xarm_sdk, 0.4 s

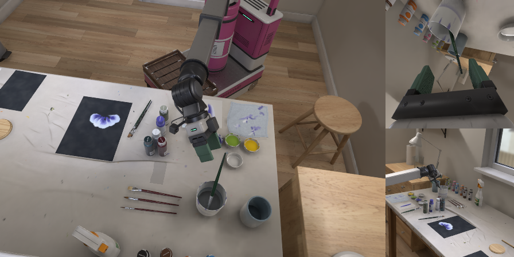R 751 821 195, 8 78 -62, -77 -35 -54, 75. Camera 1020 1023 819, -37 -40 -84, -79 61 6
arm.set_servo_cartesian([750.9, 820.9, 194.9, -139.1, 34.6, -39.1])
arm.set_gripper_position(675)

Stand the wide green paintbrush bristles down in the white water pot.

arm.set_servo_cartesian([746.5, 780.2, 237.9, -139.0, 34.4, -39.1])
arm.set_gripper_position(850)
